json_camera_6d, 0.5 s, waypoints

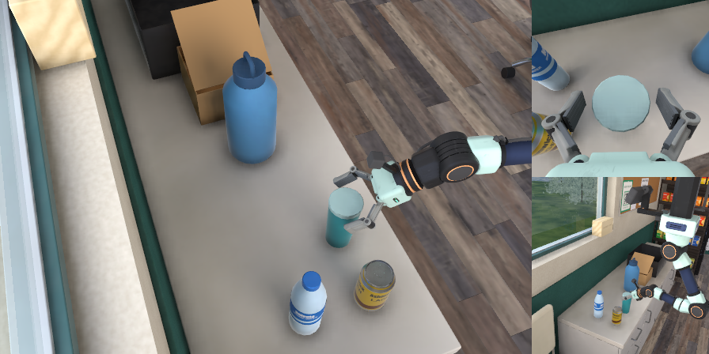R 150 58 1008, -82 40 41, -12 -82 57, 96. Camera 992, 0 -57 -82
{"arm": {"position": [0.150, 0.058, 1.008], "rotation": [-0.566, -0.413, -0.714, -0.118, -0.816, 0.565], "gripper": 0.096}}

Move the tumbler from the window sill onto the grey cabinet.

{"arm": {"position": [0.150, 0.031, 0.970], "rotation": [-0.568, -0.411, -0.713, -0.118, -0.817, 0.564], "gripper": 0.096}}
